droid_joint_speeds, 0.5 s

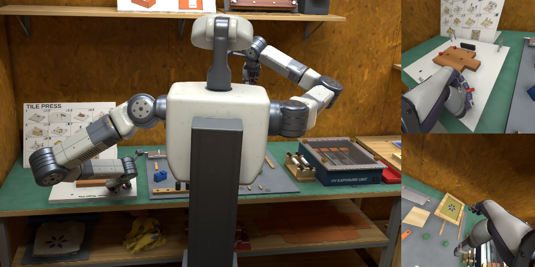R joints 91 33 -67 97 -119 94 -124, 612 -125 405, 0 0 -100, 100 0 0, 96, tips 15 -12 123, 21 106 124, 4 106 125, -13 107 122, -28 104 102. L joints -27 59 -20 126 -12 -66 132, 377 361 18, 42 -22 -88, -46 -89 0, 2, tips 18 -34 106, 18 -57 108, 7 -44 65, -9 -40 59, -21 -40 53. Torso joints 821. Base. Camera -1159 13 869, 93 3 -36, 4 -100 4

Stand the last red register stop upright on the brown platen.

[0.00, 0.00, 0.00, 0.00, 0.00, 0.00, 0.00, 0.00, 0.000, 0.000, 0.000, 0.000, 0.000, 0.000, 0.000, 0.000, 0.000, 0.000, 0.000, 0.000, 0.000, 0.000, 0.000, 0.69, -0.01, -0.14, -0.09, 0.69, -0.61, -0.63, 1.00, 0.000, 0.006, 0.004, 0.000, -0.006, 0.004, 0.000, -0.003, -0.001, -0.002, -0.005, -0.003, 0.000, 0.000, 0.000, 0.001, 0.000, 0.000, 0.000]
